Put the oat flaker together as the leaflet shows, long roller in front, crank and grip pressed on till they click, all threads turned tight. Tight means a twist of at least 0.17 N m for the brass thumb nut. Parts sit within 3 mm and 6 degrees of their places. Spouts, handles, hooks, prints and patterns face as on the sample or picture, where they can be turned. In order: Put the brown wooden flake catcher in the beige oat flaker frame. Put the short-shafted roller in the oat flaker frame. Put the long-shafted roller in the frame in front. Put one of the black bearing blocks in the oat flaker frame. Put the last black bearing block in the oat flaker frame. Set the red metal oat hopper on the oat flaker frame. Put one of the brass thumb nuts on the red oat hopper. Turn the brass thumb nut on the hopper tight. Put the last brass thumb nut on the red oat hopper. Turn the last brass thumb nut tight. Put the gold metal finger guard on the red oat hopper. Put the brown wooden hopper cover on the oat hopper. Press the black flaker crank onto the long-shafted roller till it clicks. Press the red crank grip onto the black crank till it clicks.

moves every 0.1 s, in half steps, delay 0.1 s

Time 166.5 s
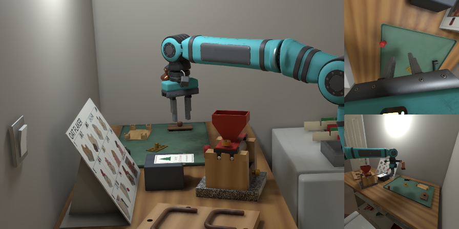C515 R498624699501600499411500454035

R432554594501450503500
R435560593501450503500
R435564593502452501500
R436568591500452500500
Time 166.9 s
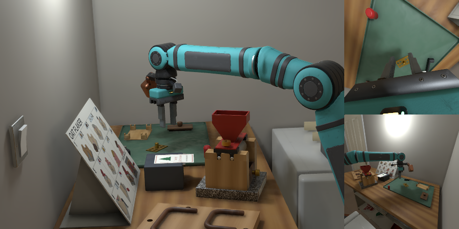C515 R487633715500600500427500432035

R440564586500454500500
R456546562500466500500
hold
R493506512
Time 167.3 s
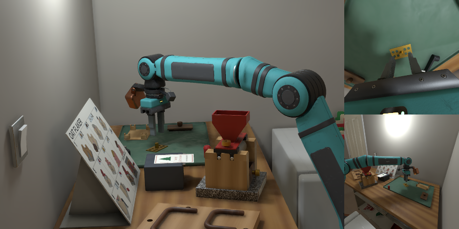C515 R479642726501600499442500418035

hold
hold
hold
R501516498501500503500
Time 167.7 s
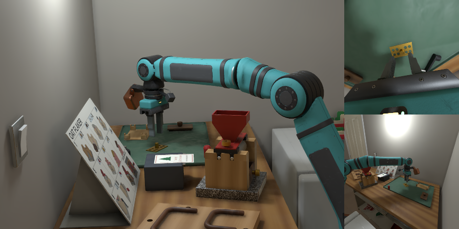C515 R479643727500600500443500418035

R501534496
R501550496
R503552499502500501500
R503542499
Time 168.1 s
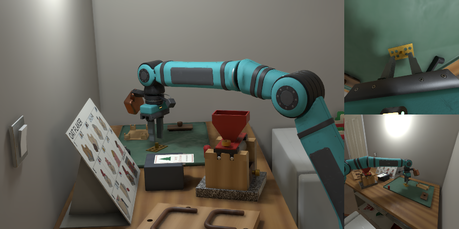C515 R479649726499600500443500418035

R503528499
hold
hold
hold
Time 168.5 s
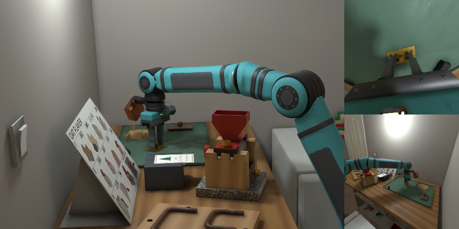C515 R479653727499600500443500418035

R501498498500500500471
hold
hold
hold
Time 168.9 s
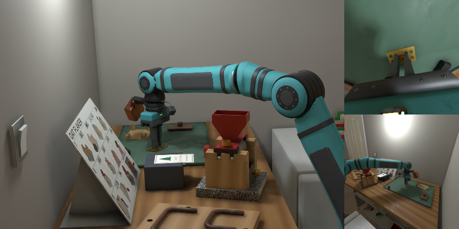C515 R479653727499600500443500418012

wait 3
R501496496
hold
R502494494
hold
hold
R503496499
